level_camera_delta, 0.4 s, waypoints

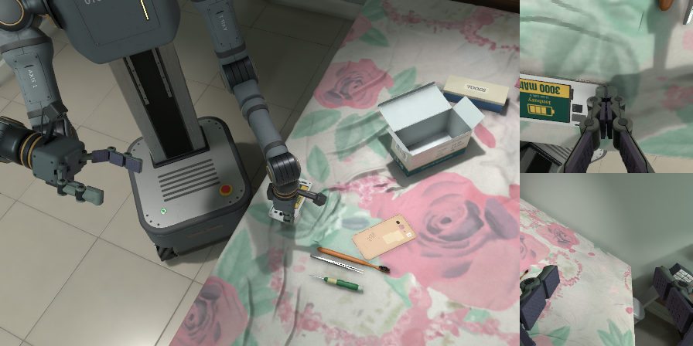R -291 643 450, 92 13 -36, -25 -50 -83, 106. L -46 1174 668, 0 100 0, -28 0 -96, 0. Camera 1204, -9 82 57, 99 11 0

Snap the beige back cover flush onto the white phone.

R500500500 L500500499500365500501
